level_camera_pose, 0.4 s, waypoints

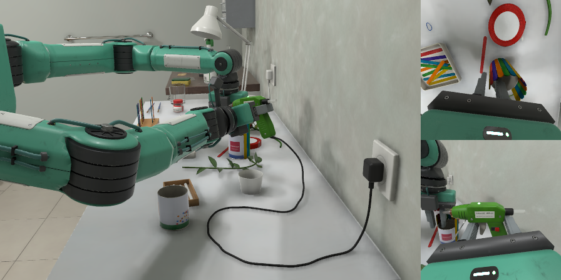R 116 257 1041, 69 3 72, 68 -37 -64, 55. L 45 358 1211, 1 100 1, 91 0 -41, 20. Base. Camera 438, -1 30 95, 100 4 0
R529564510569503572568463436055 L511589553501600501591500459020 B500500500

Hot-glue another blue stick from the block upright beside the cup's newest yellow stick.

L507568555501600501593500464017
